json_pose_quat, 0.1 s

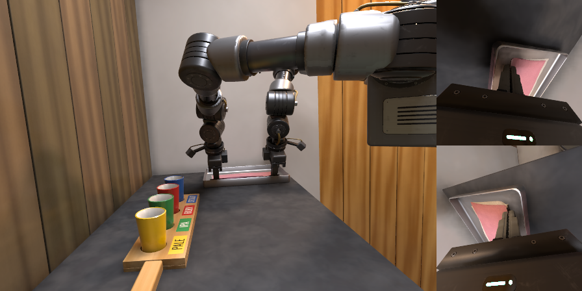R 460 -76 30, 25 -35 -90, -52 74 -43, 2. L 637 47 30, 25 -35 -90, 52 -74 43, 2. Base. Camera 70 805 266, 58 -80 -12, -81 -58 -7
{"right": {"position": [0.460, -0.076, 0.030], "rotation": [0.068, -0.297, 0.929, -0.211], "gripper": 0.002}, "left": {"position": [0.637, 0.047, 0.030], "rotation": [0.212, 0.929, 0.295, 0.068], "gripper": 0.002}, "base": [0.000, 0.000, 0.000]}

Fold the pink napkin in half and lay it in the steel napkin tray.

{"right": {"position": [0.460, -0.077, 0.030], "gripper": 0.020}, "left": {"gripper": 0.020}}
